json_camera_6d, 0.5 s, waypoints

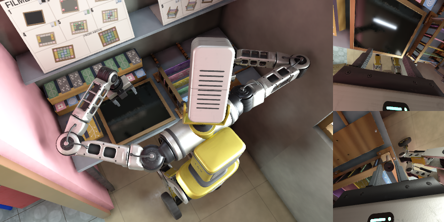R 298 -146 1327, 5 51 86, 31 81 -49, 35. L -186 -62 1162, 20 36 91, 80 -59 6, 85. Base. Camera 2049, -1 -46 -89
{"right": {"position": [0.298, -0.146, 1.327], "rotation": [0.951, -0.287, 0.116, 0.306, 0.813, -0.495], "gripper": 0.035}, "left": {"position": [-0.186, -0.062, 1.162], "rotation": [-0.560, -0.722, 0.405, 0.805, -0.591, 0.058], "gripper": 0.085}, "base": [0.000, 0.000, 0.000]}

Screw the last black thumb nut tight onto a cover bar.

{"right": {"position": [0.298, -0.145, 1.326], "rotation": [0.136, -0.858, 0.495, 0.990, 0.094, -0.108], "gripper": 0.034}, "left": {"position": [-0.186, -0.062, 1.162], "rotation": [-0.560, -0.722, 0.406, 0.804, -0.591, 0.059], "gripper": 0.085}, "base": [0.000, 0.000, 0.000]}
